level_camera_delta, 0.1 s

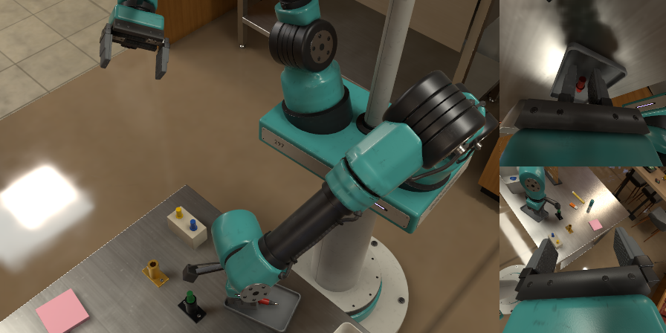R -209 699 859, 1 39 -92, -89 -42 -19, 94. L 8 1024 557, 11 99 -3, 17 1 99, 22. Camera 1043, 1 75 66, 100 -1 0

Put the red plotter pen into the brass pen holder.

R500500500 L500500500500500500478
